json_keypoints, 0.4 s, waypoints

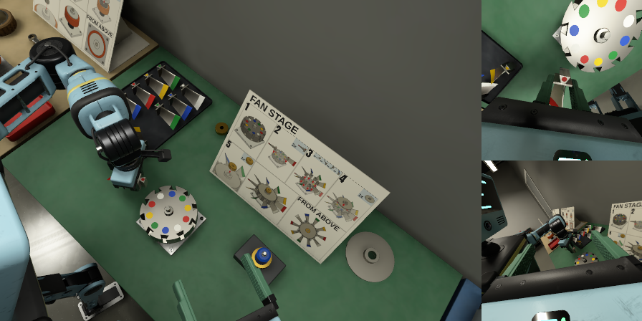R 418 -197 1267, 6 100 -7, 95 -8 -31, 110. L 375 141 988, 0 0 -100, -61 -79 0, 31. Base. Camera 369 -263 1828, 29 35 -89, 86 -50 9
{"right": {"points": [409.9, -316.1, 1274.8, 356.0, -191.3, 1286.9, 479.0, -202.0, 1246.2]}, "left": {"points": [375.7, 140.2, 1107.6, 359.5, 120.5, 987.6, 391.0, 161.1, 987.7]}, "base": [0.0, 0.0, 0.000]}

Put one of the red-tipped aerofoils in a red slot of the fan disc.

{"right": {"points": [409.7, -316.1, 1274.3, 355.9, -191.3, 1286.5, 478.9, -202.0, 1245.7]}, "left": {"points": [360.4, 112.2, 1095.0, 351.8, 105.6, 975.0, 367.8, 118.3, 974.9]}, "base": [-0.1, -0.1, 0.000]}
